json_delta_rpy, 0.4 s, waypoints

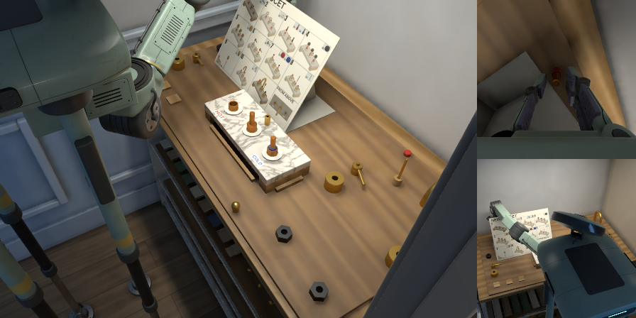R 840 284 72, 0 0 -100, 87 -50 0, 36. Base. Camera 80 -755 838, 34 59 -73, 87 -50 0

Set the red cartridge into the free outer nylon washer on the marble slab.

{"arm": {"position": {"x": -0.2, "y": 0.2, "z": 0.2}, "rotation": {"roll": -0.1, "pitch": 0.0, "yaw": -0.9}, "grip": 0.00}, "base": {"forward": 0.0, "left": -0.2, "turn_left": 0.0}}
